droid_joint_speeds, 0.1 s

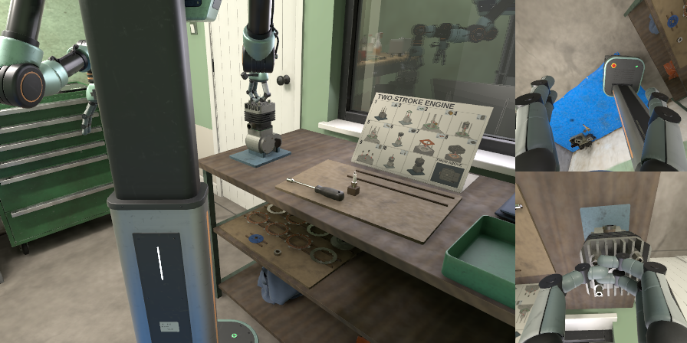R joints 31 -3 70 -3 -99 -43, 606 -224 241, 1 0 -100, 73 69 1, 0, tips 0 0 124, 12 4 129, -12 0 127. L joints -30 12 135 11 -103 99, 277 254 239, 0 0 -100, 0 -100 0, 126, tips 0 75 145, 12 -74 147, -12 -74 147. Torso joints 943. Base. Camera -784 -249 540, 92 3 -40, 2 -100 -2

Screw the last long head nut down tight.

[-0.10, 0.01, 0.15, 0.01, 0.07, 2.16, 1.00, 0.000, 0.000, 0.000, 0.000, -0.011, 0.000, 0.000, -0.010, 0.004, -0.01, 0.01, 0.00, 0.01, 0.00, 0.01, 0.00, 0.000, 0.000, 0.000, 0.000, 0.000, 0.000, 0.000, 0.000, 0.000, -0.001, 0.000, 0.000, 0.00]
